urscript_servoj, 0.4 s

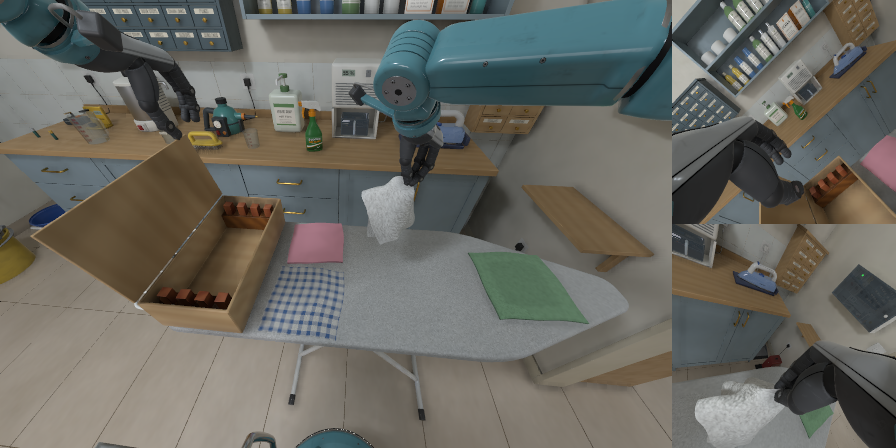R joints 125 13 -109 84 87 -94 117, 552 -98 1153, 3 9 -100, 64 -77 -5, 0, tips 12 45 122, 17 57 126, 4 50 123. L joints 103 61 -57 112 71 -93 45, 502 302 1267, 20 -1 -98, -98 -1 -20, 36, tips 15 -21 124, 21 -72 126, 4 -72 125. Torso joints 337. Base. Head 6 43. Camera 141 8 1398, 73 7 -68, 10 -99 0
servoj([2.1788, 0.2329, -1.9011, 1.4680, 1.5115, -1.6372, 2.0407]) # right
rq_move(255) # right
set_thumb([0.012, 0.045, 0.122]) # right
set_index([0.017, 0.057, 0.126]) # right
set_middle([0.004, 0.050, 0.123]) # right
servoj([1.7980, 1.0732, -0.9959, 1.9589, 1.2395, -1.6145, 0.7908]) # left
rq_move(160) # left
set_thumb([0.015, -0.021, 0.124]) # left
set_index([0.021, -0.072, 0.126]) # left
set_middle([0.004, -0.072, 0.125]) # left
set_torso([0.337])
set_base([0.000, 0.000, 0.0000])
set_head([0.1007, 0.7516])

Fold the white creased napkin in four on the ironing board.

servoj([2.1796, 0.2239, -1.8622, 1.4044, 1.4861, -1.5714, 1.8952]) # right
set_thumb([0.018, 0.065, 0.113]) # right
set_index([0.020, 0.038, 0.118]) # right
set_middle([0.005, 0.046, 0.121]) # right
rq_move(159) # left
set_thumb([0.016, -0.022, 0.124]) # left
set_middle([0.004, -0.073, 0.125]) # left
